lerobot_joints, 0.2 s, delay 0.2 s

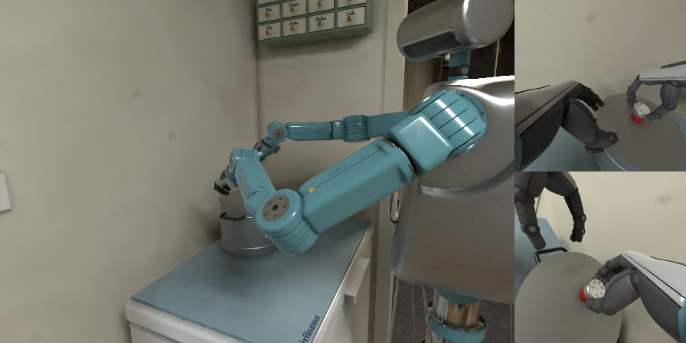R joints 85 8 -80 52 68 -55 16, 650 -22 234, 1 0 -100, 87 49 1, 33, tips 15 21 124, 25 70 126, 7 69 126. L joints 52 29 -45 91 44 -53 71, 613 87 251, 15 -71 -69, -98 -21 1, 58, tips 15 -10 124, 21 -83 125, 4 -84 125. Torso joints 415. Base. Camera -12 837 504, 57 -80 -19, -81 -58 -4
{"right_j1.pos": 84.8, "right_j2.pos": 8.1, "right_j3.pos": -79.7, "right_j4.pos": 51.6, "right_j5.pos": 67.8, "right_j6.pos": -55.3, "right_j7.pos": 16.0, "right_grip.pos": 35, "right_thumb_x.pos": 15.1, "right_thumb_y.pos": 21.1, "right_thumb_z.pos": 124.1, "right_index_x.pos": 24.9, "right_index_y.pos": 69.6, "right_index_z.pos": 125.5, "right_middle_x.pos": 6.8, "right_middle_y.pos": 69.0, "right_middle_z.pos": 125.5, "left_j1.pos": 52.4, "left_j2.pos": 29.5, "left_j3.pos": -44.7, "left_j4.pos": 90.5, "left_j5.pos": 44.3, "left_j6.pos": -52.7, "left_j7.pos": 71.2, "left_grip.pos": 61, "left_thumb_x.pos": 14.9, "left_thumb_y.pos": -10.1, "left_thumb_z.pos": 124.2, "left_index_x.pos": 21.1, "left_index_y.pos": -83.1, "left_index_z.pos": 125.5, "left_middle_x.pos": 4.1, "left_middle_y.pos": -83.8, "left_middle_z.pos": 125.3, "t1.pos": 414.7, "forward.pos": 0.0, "left.pos": 0.0, "turn_left.pos": 0.0}

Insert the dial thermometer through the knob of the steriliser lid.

{"right_j1.pos": 84.6, "right_j2.pos": 8.0, "right_j3.pos": -79.7, "right_j4.pos": 51.4, "right_j5.pos": 67.8, "right_j6.pos": -55.3, "right_j7.pos": 15.9, "right_grip.pos": 38, "right_thumb_x.pos": 15.1, "right_thumb_y.pos": 18.9, "right_thumb_z.pos": 124.3, "right_index_x.pos": 25.0, "right_index_y.pos": 72.0, "right_index_z.pos": 125.8, "right_middle_x.pos": 6.4, "right_middle_y.pos": 71.2, "right_middle_z.pos": 125.7, "left_j1.pos": 52.4, "left_j2.pos": 29.4, "left_j3.pos": -44.7, "left_j4.pos": 90.5, "left_j5.pos": 44.3, "left_j6.pos": -52.7, "left_j7.pos": 71.2, "left_grip.pos": 61, "left_thumb_x.pos": 14.9, "left_thumb_y.pos": -10.2, "left_thumb_z.pos": 124.3, "left_index_x.pos": 21.1, "left_index_y.pos": -83.6, "left_index_z.pos": 125.2, "left_middle_x.pos": 4.1, "left_middle_y.pos": -83.8, "left_middle_z.pos": 125.3, "t1.pos": 414.7, "forward.pos": 0.1, "left.pos": 0.0, "turn_left.pos": 0.0}
